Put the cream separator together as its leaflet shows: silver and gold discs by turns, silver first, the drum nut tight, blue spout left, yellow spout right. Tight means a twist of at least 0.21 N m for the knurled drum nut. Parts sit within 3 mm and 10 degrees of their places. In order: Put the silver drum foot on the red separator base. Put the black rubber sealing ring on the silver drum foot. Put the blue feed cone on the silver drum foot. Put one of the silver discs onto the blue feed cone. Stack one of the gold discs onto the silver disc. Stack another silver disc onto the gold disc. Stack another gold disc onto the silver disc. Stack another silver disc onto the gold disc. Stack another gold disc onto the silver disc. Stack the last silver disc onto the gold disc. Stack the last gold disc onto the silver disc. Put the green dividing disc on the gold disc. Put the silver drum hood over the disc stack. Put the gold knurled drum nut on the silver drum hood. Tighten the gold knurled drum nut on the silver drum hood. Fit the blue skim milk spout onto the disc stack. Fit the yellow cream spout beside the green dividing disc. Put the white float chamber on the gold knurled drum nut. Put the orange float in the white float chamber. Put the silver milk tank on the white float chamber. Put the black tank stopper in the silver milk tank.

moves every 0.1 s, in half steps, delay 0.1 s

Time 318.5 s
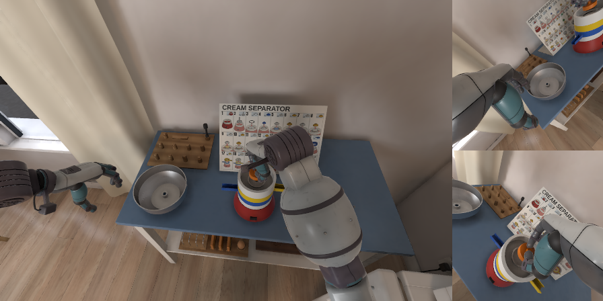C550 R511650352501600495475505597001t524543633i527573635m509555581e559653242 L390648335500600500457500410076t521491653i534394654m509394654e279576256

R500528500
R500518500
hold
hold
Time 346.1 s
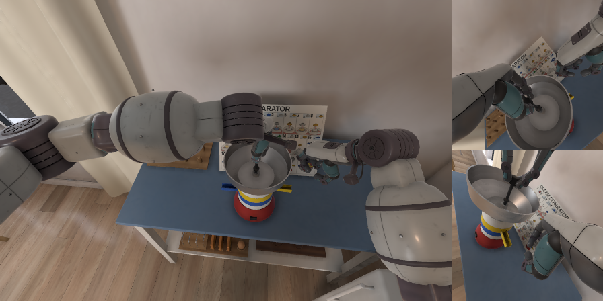C550 R555648348500600500443500582004t524541633i527576635m509554592e579639226 L511626352497600499465498406012t522460653i534430654m509427654e389584329

L500510500
L500510500
L500510500
L500510500
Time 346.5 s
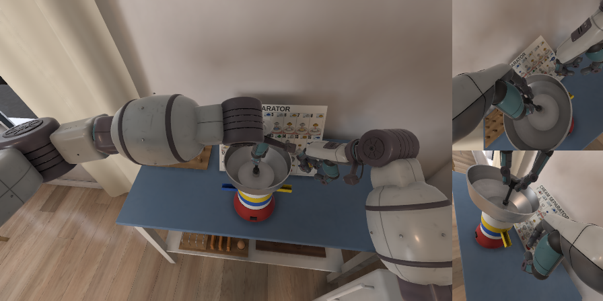C550 R555648348500600500443500582004t524541633i527576635m509554592e579639226 L512628352497600499465498406012t522460653i534430654m509427654e388585329

L500508500
L500508500
L500500500
hold
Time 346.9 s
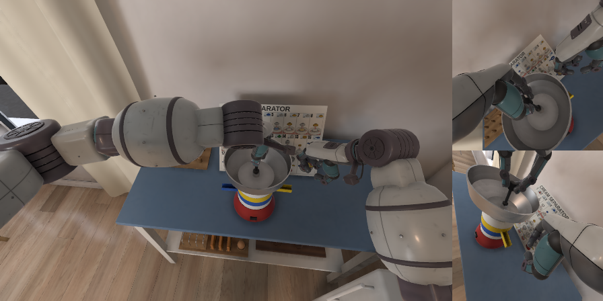C550 R555648348500600500443500582004t524541633i527576635m509554592e579639226 L512630352497600499465498406011t522460653i534430654m509427654e388586328

hold
hold
hold
hold
Lt500492498i499504499m500504499
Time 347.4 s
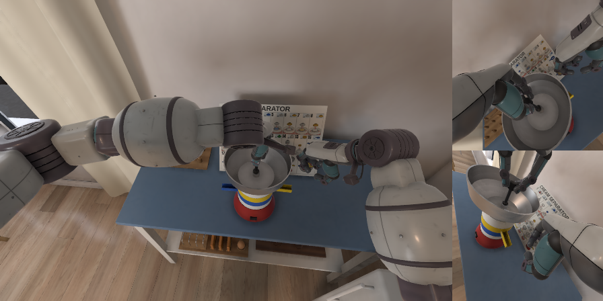C550 R555648348500600500443500582004t524541633i527576635m509554592e579639226 L512629352497600499465498406012t522460653i534429655m509427654e388586328

L500500500t500497500i500501500m500501500
Lt500501500i500499500m500500499
Lm500499500
Lt500501500
Lt500501500i500499500m500499500
Lt500503500i500497500m500497500
Lt500507500i500490500m500492500
Lt500509500i500487500m500489500
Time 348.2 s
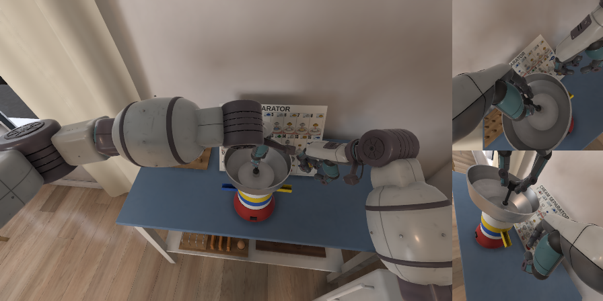C550 R555648348500600500443500582004t524541633i527576635m509554592e579639226 L512629352497600499465498406022t522465653i534424654m509422654e388586328

Lt500511500i500486500m500488500
Lt500511500i499488500m500489500
Lt500511500i499489500m500489500
Lt500511500i500489500m500490500
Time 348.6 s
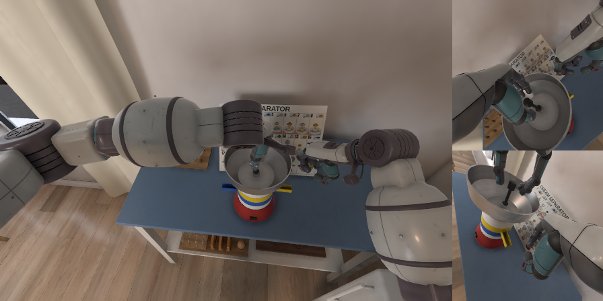C550 R555648348500600500443500582004t524541633i527576635m509554592e579639226 L512629352497600499465498406048t521477653i534409654m509409654e388586328

Lt500510500i500490500m500490500
Lt500506500
Lt500502500
hold
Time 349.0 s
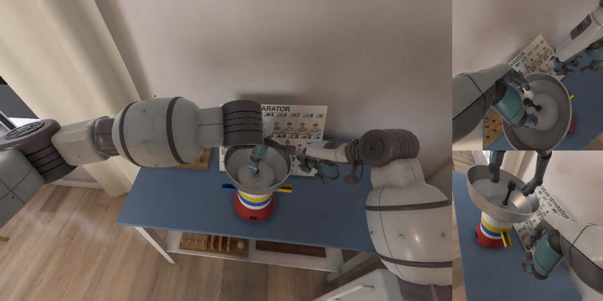C550 R555648348500600500443500582004t524541633i527576635m509554592e579639226 L512629352497600499465498406070t521487653i534397654m509397654e388586328

hold
hold
hold
hold
L500498500
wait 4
L500496500
L500484500
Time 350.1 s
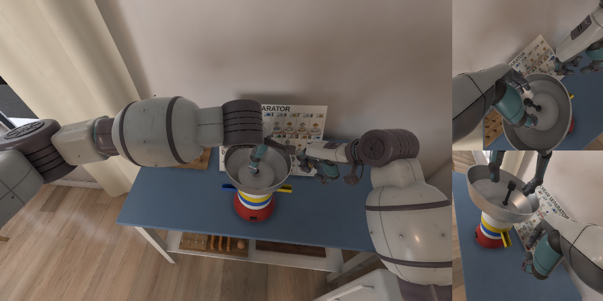C550 R555648348500600500443500582004t524541633i527576635m509554592e579639226 L512629352497600499465498406070t521487653i534397654m509397654e388586328

L500470500
L498454499
L491444498
L466458497500502500500e468476506
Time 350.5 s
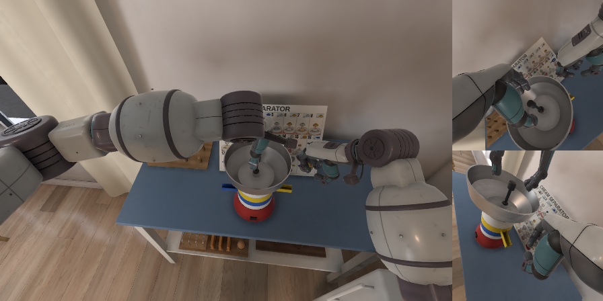C550 R555648348500600500443500582004t524541633i527576635m509554592e579639226 L511621351497600499465498406070t521487653i534397654m509397654e388582329

L437480493e438488501
L413506490e415508495
L400520490500502500500e400518487
L396530489e392522480
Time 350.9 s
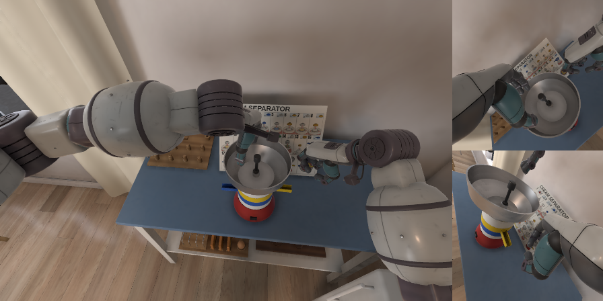C550 R555648348500600500443500582004t524541633i527576635m509554592e579639226 L497619350497600500464499407070t521487653i534397654m509397654e371582328

L399528489498502499500e392518475
L399528489e392516469
L399530489499502502500e393516465
L397528490499502502500e395512459
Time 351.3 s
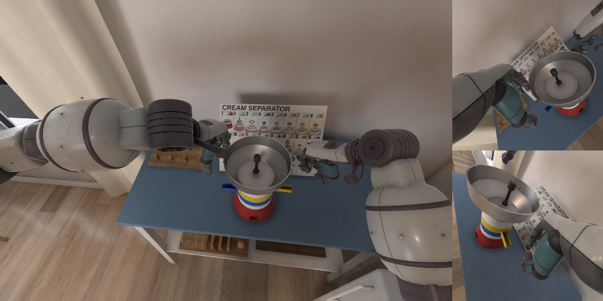C550 R555648348500600500443500582004t524541633i527576635m509554592e579639226 L478624347498600500463499407070t521487653i534397654m509397654e354585323

L397528490500502500500e393510452
L397530490500502500500e394508445
L399528489e395504441
L397528487497502500500e396502433
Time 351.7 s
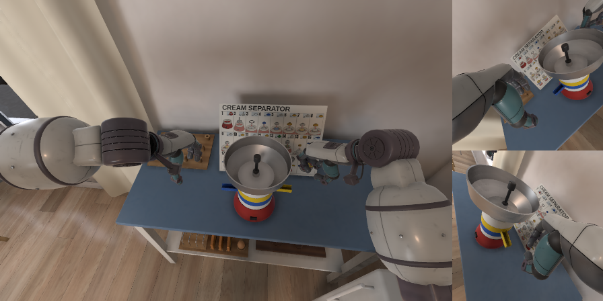C550 R555648348500600500443500582004t524541633i527576635m509554592e579639226 L453631344498600501461500408070t521487653i534397654m509397654e325588309

L397530487497502500500e399500428
L399528489500502500500e401494422
L399528489500502500500e405490417
L397530490498502499500e410488411
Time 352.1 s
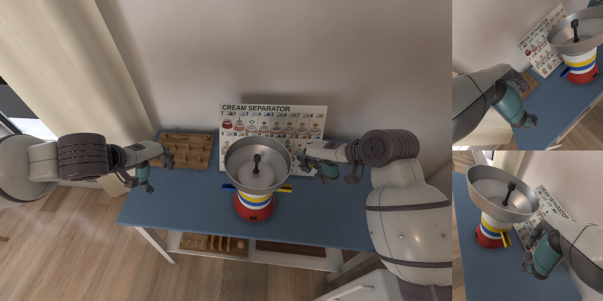C550 R555648348500600500443500582004t524541633i527576635m509554592e579639226 L431637340499600500460500409070t521487653i534397654m509397654e304587291

L397530487498502499500e414486407
L396528489500502500500e420480403
L399528489500502500500e428476403
L403526490e437474405
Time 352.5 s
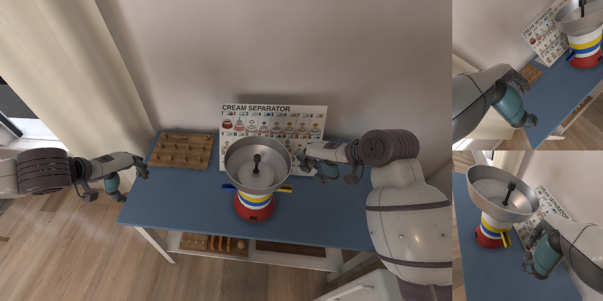C550 R555648348500600500443500582004t524541633i527576635m509554592e579639226 L409643338499600500458500409070t521487653i534397654m509397654e287583270

L411526489498502499500e447474414
L432520493
L453512496
L477504499
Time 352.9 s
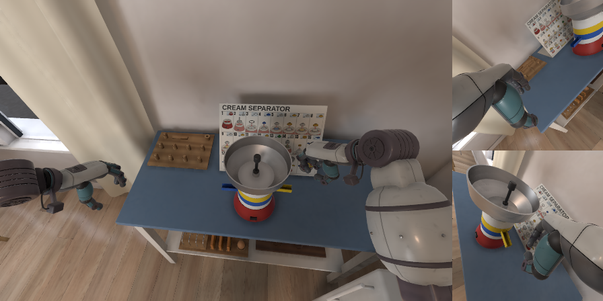C550 R555648347500600500443500582004t524541633i527576635m509554592e579639226 L393648335500600500457500410070t521487653i534397654m509397654e280579258

hold
hold
hold
hold
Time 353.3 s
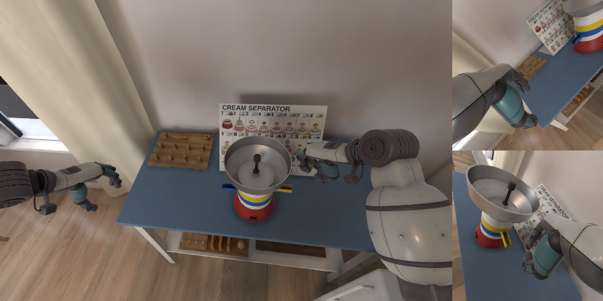C550 R555648348500600500443500582004t524541633i527576635m509554592e579639226 L390648335500600500457500410070t521487653i534397654m509397654e279578255

hold
hold
R512500505500504500500t500496500i499503500
R526500510500508500500t500493500i499507500
R544500517500514500500t500490500i499509500
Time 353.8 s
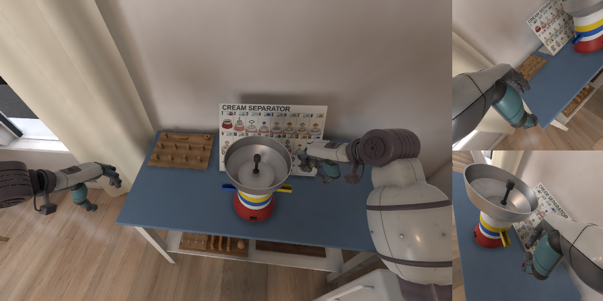C550 R557648349500600500445500584009t524537633i526579635m509554592e580639227 L390648335500600500457500410070t521487653i534397654m509397654e279578255

R560500523500520500500t500491500i499510500
R573500529500526500500t500490502i498510501
R579500531501528498500t498489506i497510505
R577500530501526498500i498507505e503496518
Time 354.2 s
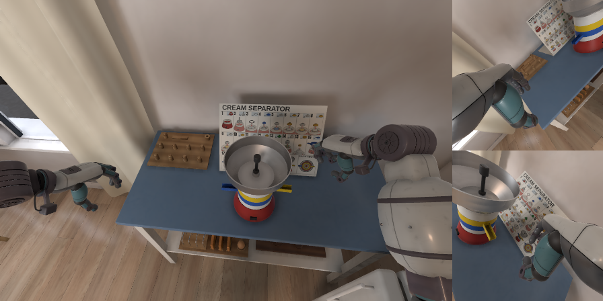C550 R572648355500600500461500592029t524525636i524593638m509554592e581637229 L390648335500600500457500410070t521487653i534397654m509397654e279578255

R568500525501524498500
R550500519501518498500
R532500512501512498500
R516500506
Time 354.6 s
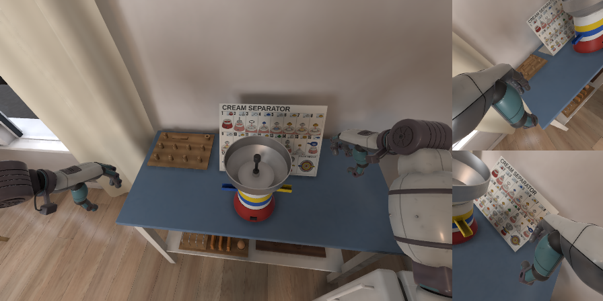C550 R583648360500600500474500597035t522520639i523596641m509554592e581636232 L390648335500600500457500410070t521487653i534397654m509397654e279578255

Rt501500500
hold
hold
hold
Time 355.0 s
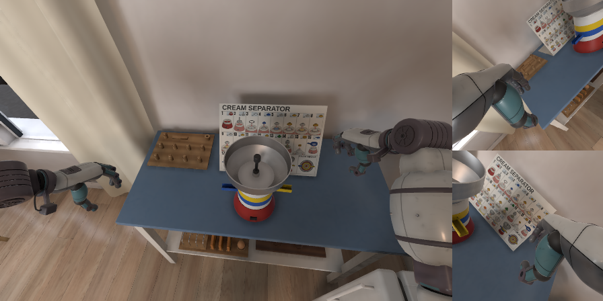C550 R584648360500600500474500597035t523520639i523596641m509554592e582636232 L390648335500600500457500410070t521487653i534397654m509397654e279578255

hold
hold
hold
hold
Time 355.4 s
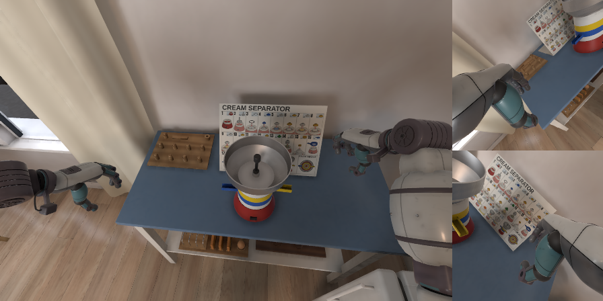C550 R584648360500600500474500597035t523520639i523596641m509554592e581636232 L390648335500600500457500410070t521487653i534397654m509397654e279578255

hold
hold
hold
hold
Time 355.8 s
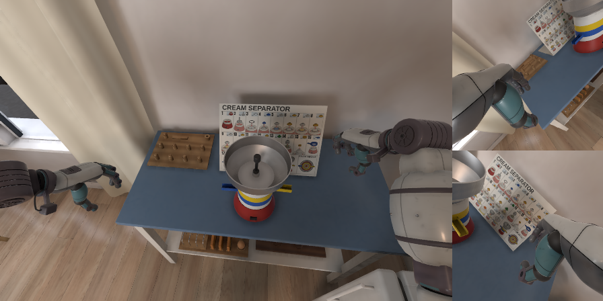C550 R584648360500600500474500597035t523520639i523596641m509554592e581636232 L390648335500600500457500410070t521487653i534397654m509397654e279578255

done
